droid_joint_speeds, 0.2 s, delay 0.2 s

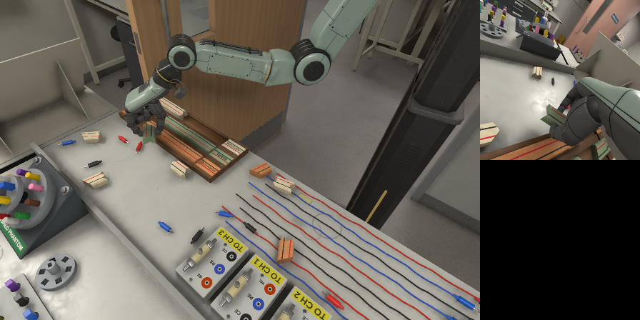R joints -37 19 84 1 -66 -1, 575 396 72, 0 0 -100, 79 61 0, 16, tips 20 31 148, 21 80 149, 8 52 78, -13 49 70. Torso joints 817. Base. Camera 35 852 637, 31 -62 -72, -88 -48 3

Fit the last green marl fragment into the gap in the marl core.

[0.43, 0.13, -0.19, 0.69, -0.21, -1.19, 0.99, 0.000, 0.000, 0.000, 0.000, 0.000, 0.000, 0.000, 0.000, 0.000, 0.000, 0.009, -0.003, 0.000, 0.000, 0.000, 0.00]
